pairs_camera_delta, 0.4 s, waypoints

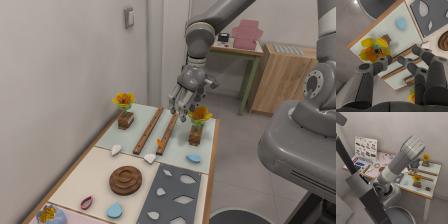R 87 -16 767, -4 82 57, -80 31 -51, 12, tips 0 -10 175, 30 60 178, 0 25 178, -30 60 178. Camera 602, 5 -82 -57

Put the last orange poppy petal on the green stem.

position x=-78 y=+31 z=-13 rotation rx=-1.7 ry=+29.1 rz=+20.4 grip=-1 thumb thumb_x=+0 thumb_y=+0 thumb_z=+0 index index_x=+0 index_y=+0 index_z=+0 middle middle_x=+0 middle_y=-1 middle_z=-1 ring ring_x=+0 ring_y=-1 ring_z=+0
